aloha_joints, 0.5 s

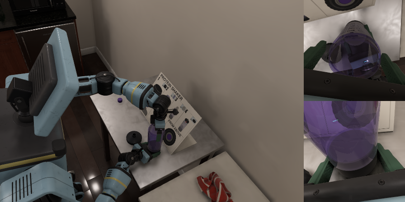R joints 29 6 -49 85 -25 -40 -131, 542 15 16, 88 29 -39, 32 -95 2, 79. L joints 94 3 -87 55 -93 91 -147, 550 19 179, -1 -1 -100, -32 -95 1, 106. Torso joints 519. Base. Camera 160 -641 1191, 32 62 -72, 92 -37 8
[1.644, 0.059, -1.522, 0.956, -1.626, 1.581, -2.572, 0.97, 0.501, 0.110, -0.857, 1.484, -0.435, -0.700, -2.283, 0.71, 0.519, 0.000, 0.000, 0.000]

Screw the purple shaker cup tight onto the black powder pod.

[1.643, 0.055, -1.524, 0.959, -1.634, 1.585, -2.216, 0.97, 0.501, 0.111, -0.858, 1.485, -0.433, -0.703, -2.286, 0.63, 0.519, 0.000, 0.000, 0.000]
